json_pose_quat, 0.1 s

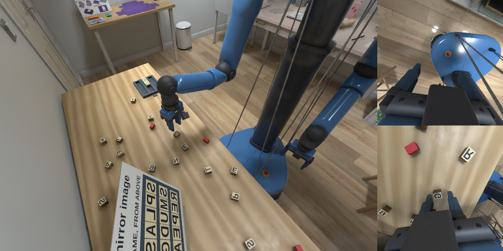R 479 -273 845, -1 -1 -100, -99 -10 1, 38. L 134 211 625, 0 0 -100, -8 -100 0, 94. Base. Camera 777 141 1448, -43 -47 -77, -68 73 -6
{"right": {"position": [0.479, -0.273, 0.845], "rotation": [0.008, 0.743, -0.669, -0.001], "gripper": 0.038}, "left": {"position": [0.134, 0.211, 0.625], "rotation": [0.001, -0.999, 0.041, 0.001], "gripper": 0.094}, "base": [0.000, 0.000, 0.000]}

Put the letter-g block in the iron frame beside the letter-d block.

{"right": {"position": [0.487, -0.257, 0.845], "rotation": [0.002, 0.746, -0.666, -0.001]}}
